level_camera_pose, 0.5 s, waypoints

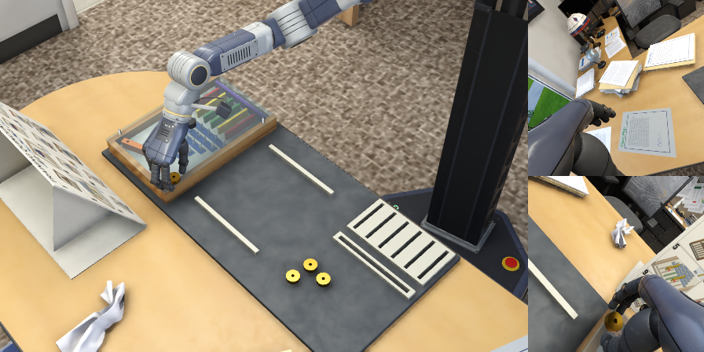R -235 1119 969, 0 100 1, -54 1 -84, 34, tips 15 22 124, 24 71 126, 6 71 126, -10 40 66, -21 40 59. L 496 776 639, 0 100 0, 58 0 82, 96, tips 15 12 123, 21 -106 124, 4 -106 125, -13 -107 122, -28 -104 102. Base. Camera 1189, -3 76 65, 100 4 0
R441780492500600501446501416034t500500500i500500500m500500500r500500500l500500500 L624694410500600500558500582096t500500500i500500500m500500500r500500500l500500500 B500500500

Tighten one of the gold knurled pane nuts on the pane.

R441780492500600500540500408021t500506500i500492500m500493500l500499501 L624694410500600501558500582096
